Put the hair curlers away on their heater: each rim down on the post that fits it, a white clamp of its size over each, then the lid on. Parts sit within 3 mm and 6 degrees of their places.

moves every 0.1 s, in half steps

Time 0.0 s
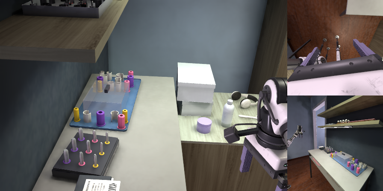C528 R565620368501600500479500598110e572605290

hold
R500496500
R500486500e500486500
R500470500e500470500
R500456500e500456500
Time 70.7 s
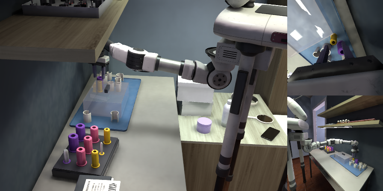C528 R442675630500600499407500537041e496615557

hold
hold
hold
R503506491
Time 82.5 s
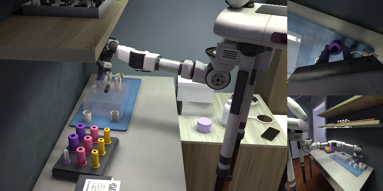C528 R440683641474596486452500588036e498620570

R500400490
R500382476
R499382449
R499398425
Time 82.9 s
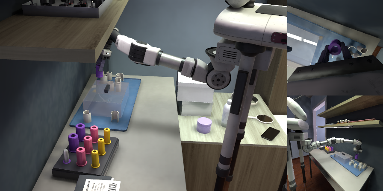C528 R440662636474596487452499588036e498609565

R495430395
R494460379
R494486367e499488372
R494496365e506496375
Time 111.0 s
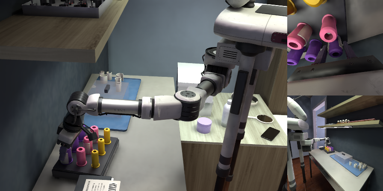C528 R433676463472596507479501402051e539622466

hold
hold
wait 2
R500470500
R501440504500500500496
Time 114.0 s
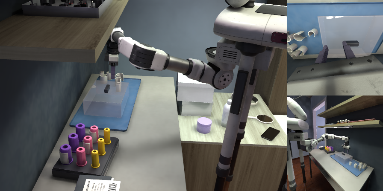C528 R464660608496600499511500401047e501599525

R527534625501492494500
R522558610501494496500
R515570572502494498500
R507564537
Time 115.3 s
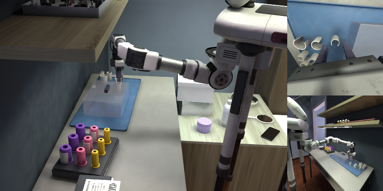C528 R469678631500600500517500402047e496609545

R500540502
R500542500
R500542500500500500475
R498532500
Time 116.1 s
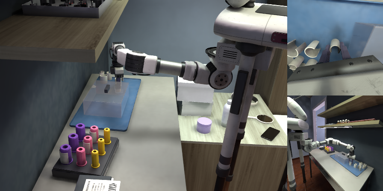C528 R469688631500600500518500402031e495615546

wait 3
R500470500
R502436498500502502500
R502398487500512502500
R501382471500524500500
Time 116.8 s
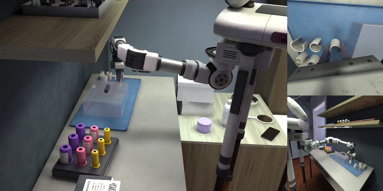C528 R469677630499600500515500401031e496609544

R498384443500542498500
R499402417498560498500
R500436390498572500500
R500466376498576500500
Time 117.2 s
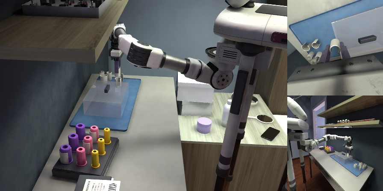C528 R469657616499600500478500402031e499600530

R499490372498578498500
R498498376498580498500
R499502380498580498500
R499502384498580500500
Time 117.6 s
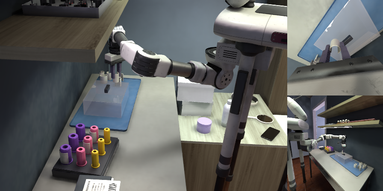C528 R469655591500600500430500428031e505602508

R500502388498580500500e539530412
R498502391498580498500
R499502392498580498500
R499502392498580500500
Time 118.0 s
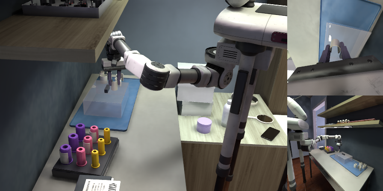C528 R469656571500600500405500469031e513608491

R499500392498580500500
R498500391498580498500
R500500390498580498500e564496440
R500500388498580500500e567494443
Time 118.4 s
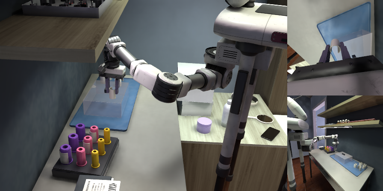C528 R468656547500600500405500530031e525611478

R499498384498580500500e566502447
R499500382500582498500e562514452
R498502376498580498500e569490457
R499500370498580500500e568492461
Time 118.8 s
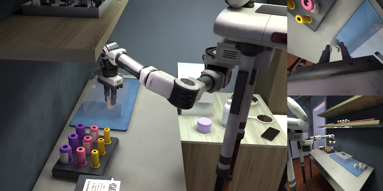C528 R468656524500600501435500576031e538611468

R500502364498576500500
R498506368500570500500
R498514391498554500500
R500518423498538500500
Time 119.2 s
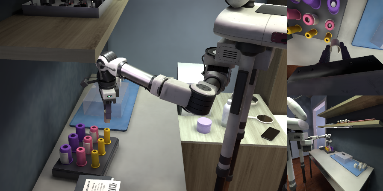C528 R468657498500600501476499597031e549614461

R501514459498520500500
hold
hold
hold
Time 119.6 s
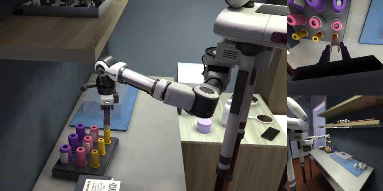C528 R468659493499600500485500599031e551615461

R496504499498496498500
R494510499497492496500
R496518499
R498528500500498498500
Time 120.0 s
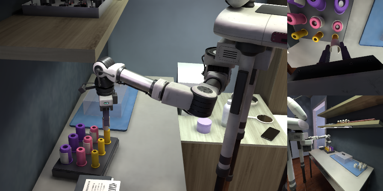C528 R467660493501600499481501598031e550616461

R500544500
R500556500
R500564500
R500560500500500500510
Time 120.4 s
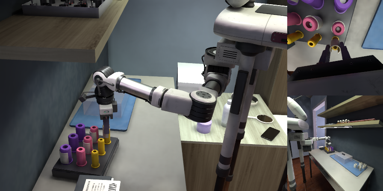C528 R467671493501600499482501598031e550621461

R500544500500500500507
R500522500
hold
hold
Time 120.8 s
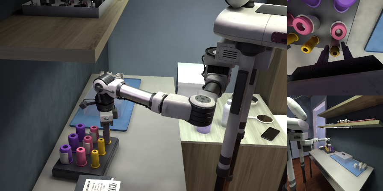C528 R467677493502600499482501598038e550624460

R500500500
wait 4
R500472500
R501442504500498500516
R501418526500496500500
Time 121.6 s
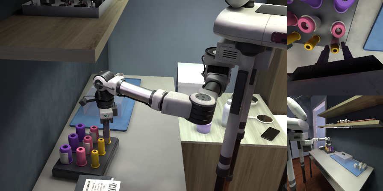C528 R467671493501600499481501598038e550621460

R500420557500494500500
R499446596500490500500
R499476620500484500500
R500494634502480500500
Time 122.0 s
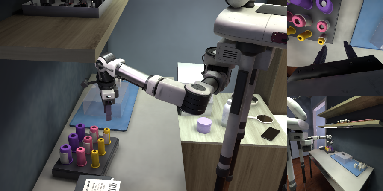C528 R467660509501600499474501597054e543614464

R501498638502478500500
R501500638502476500500
R501500638500476500500
R498500636500474502500
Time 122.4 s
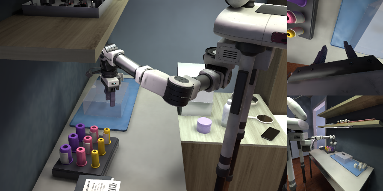C528 R467660533502600500461501592054e530611474

R498500636502472502500
R500500636502472502500
R500500636502472500500
R500500636502472500500
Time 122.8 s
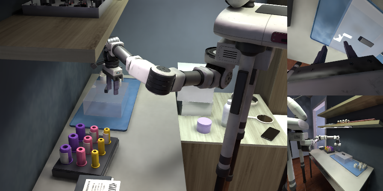C528 R467660564501600499442501582054e515608488

R499500638502470502500
R500500636500470502500
R500498636500472502500
R500500636502472500500
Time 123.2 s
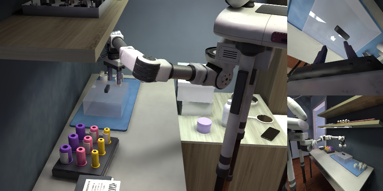C528 R467660591501600499427501568054e504605509

R501500638502472500500
R501500638502474502500
R500500636500476502500
R498502635500476502500
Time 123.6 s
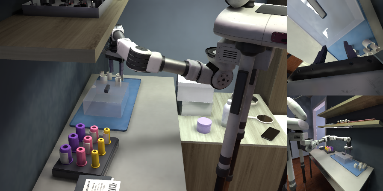C528 R468660619501600500416501554054e497605534

R498510635500476502500
R499534626502478502500
R500558610502482502500
R499570571502486500500
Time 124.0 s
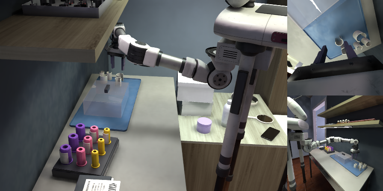C528 R468666644500600500408500540054e497609558

R499566537500490500500
R497542509
R498516502
R498502498502500502500
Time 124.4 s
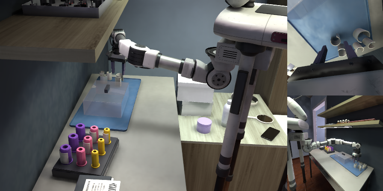C528 R468675649500600500407501536054e497613564

hold
hold
hold
R500512500
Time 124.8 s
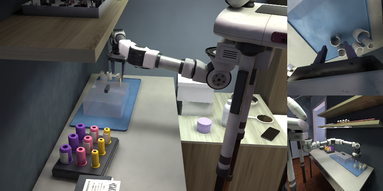C528 R467675649500600500407500536054e497613563

R500526502
R498550500
R498562500500500500475
R500552498
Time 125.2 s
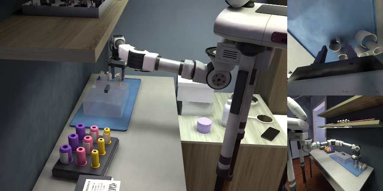C528 R467683649500600500407500536054e497617563

R500528502
R500510500
hold
hold
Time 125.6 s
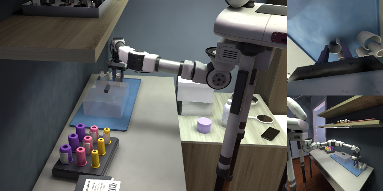C528 R467687649500600500407500536038e496619563

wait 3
R500472500
R500440498
R500402490500498500500
R500386476500494500500
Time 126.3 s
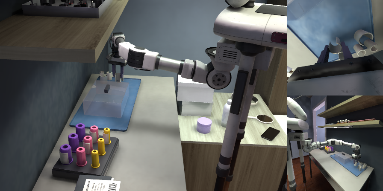C528 R467677648500600500406500535038e497614562

R495386450500488500500
R492400424500482500500
R490432398500478498500
R488462380498478498500
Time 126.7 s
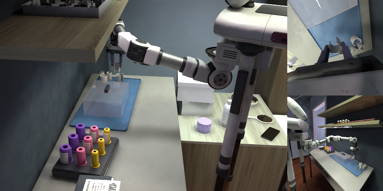C528 R466658637499600501404499527038e497603549

R486486368498476498500
R486496366500474500500
R486502366500472500500e519500383
R486502368500472498500
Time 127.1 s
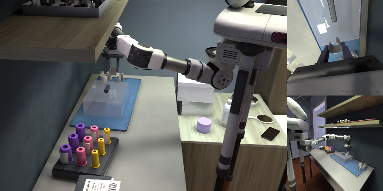C528 R463655608499600501400499508038e500601525

R486502368500472498500
R486500368500470498500
R486500366498468500500
R486500368498468500500
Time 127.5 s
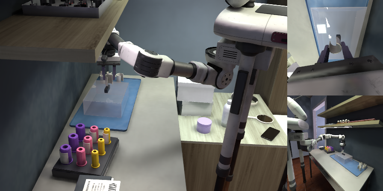C528 R460655582500600501401500487038e507600504

R486502368500468500500
R486500368500468498500
R486500366500468498500
R486500368500468500500
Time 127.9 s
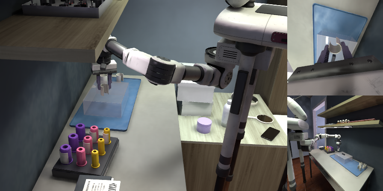C528 R458655555500600501406500465038e518600488

R486500368500468500500
R486500368500470500500
R486500368498470500500
R486500368498470500500
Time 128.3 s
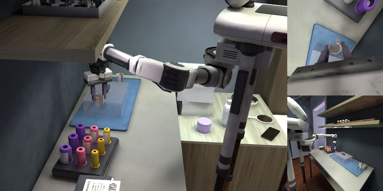C528 R455655529500600501416500446038e529601477

R486500368498470500500
R486500368500470500500
R486500368500472500500
R486500368500474500500
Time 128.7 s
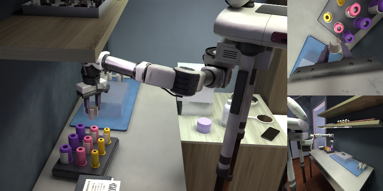C528 R452655506500600501427500432038e537602471

R486500368500476500500
R486500368498476500500
R486502368498478500500
R487508372498480500500
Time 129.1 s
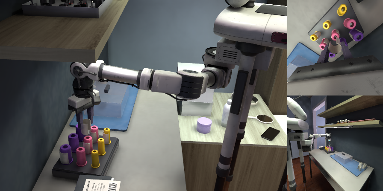C528 R450655480500600501440500420038e539604469

R489514396500484500500
R491518426498488500500
R493514463
hold
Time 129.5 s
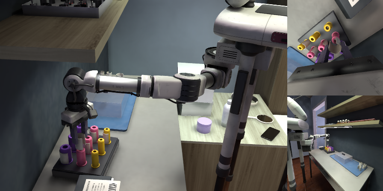C528 R448658460500600500449500414038e537607469

hold
hold
hold
R500504500502498500500
